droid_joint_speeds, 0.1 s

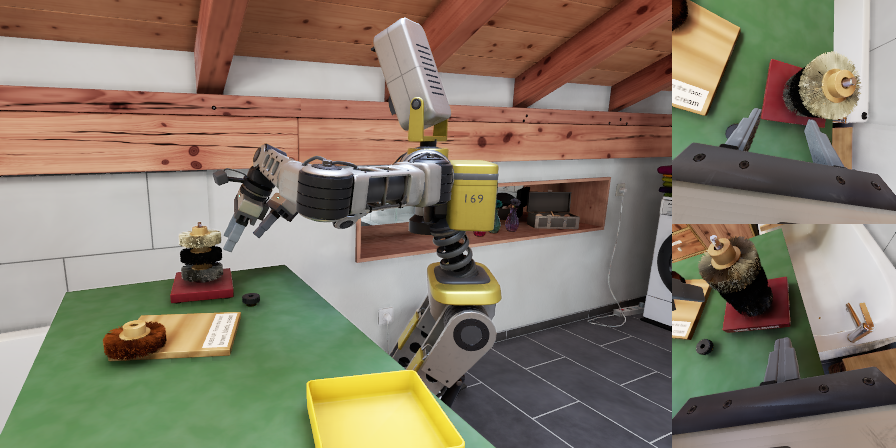R joints 54 12 -55 111 -150 89 38, 485 46 118, 59 37 -72, 53 -85 0, 0. L joints 90 56 -82 116 -112 82 85, 496 220 141, 50 -1 -87, 36 -91 21, 62. Torso joints 390. Base. Camera 117 1124 374, 14 -97 -20, -99 -14 0

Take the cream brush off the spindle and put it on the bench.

[0.00, 0.00, 0.00, 0.00, 0.00, 0.00, 0.00, 1.00, 0.09, -0.06, 0.03, -0.02, -0.17, -0.15, -0.56, 0.44, 0.000, 0.000, 0.000, 0.00]
